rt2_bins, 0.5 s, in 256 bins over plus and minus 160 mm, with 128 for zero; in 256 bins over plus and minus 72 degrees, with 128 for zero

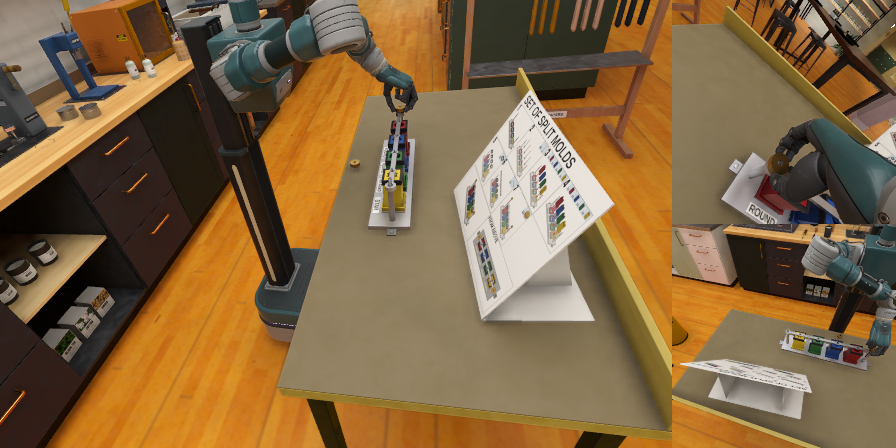R 446 72 986, -1 0 -100, 99 13 -1, 24, tips 16 27 124, 24 67 125, 6 65 124, -10 43 56, -22 42 51. Base. Camera 592 -1074 1481, -27 73 -62, 96 23 -14

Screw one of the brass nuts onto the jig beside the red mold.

0 127 129 127 128 128 19 231 127 128 128 128 129 128 127 129 129 128 128 128 128 128 128 128 128 128
